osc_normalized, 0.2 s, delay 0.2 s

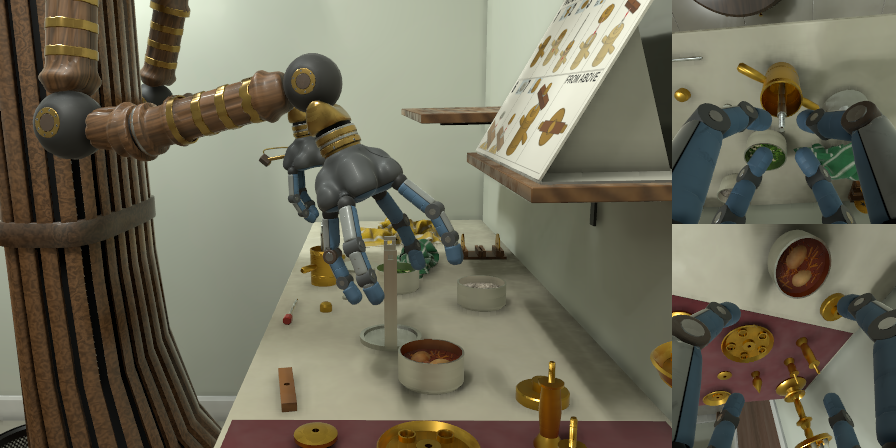R 559 -400 977, 40 -13 -91, 86 -28 42, 140, tips 0 -74 187, 85 0 184, 0 85 184, -85 0 184. L 368 192 953, 17 1 -99, -70 71 -11, 44, tips 0 32 179, 31 0 179, 0 -31 179, -32 0 179. Camera 588 -1237 1209, -13 97 -19, 99 13 -2

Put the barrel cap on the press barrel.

[0.000, 0.000, 0.000, 0.000, 0.000, 0.000, 0.19, 0.000, 0.039, -0.017, -0.062, 0.000, -0.005, 0.000, -0.080, -0.005, 0.080, 0.000, -0.005, 0.000, 0.000, 0.000, 0.000, 0.000, 0.000, 0.55, 0.000, 0.000, 0.000, 0.000, 0.000, 0.000, 0.000, 0.000, 0.000, 0.000, 0.000, 0.000]
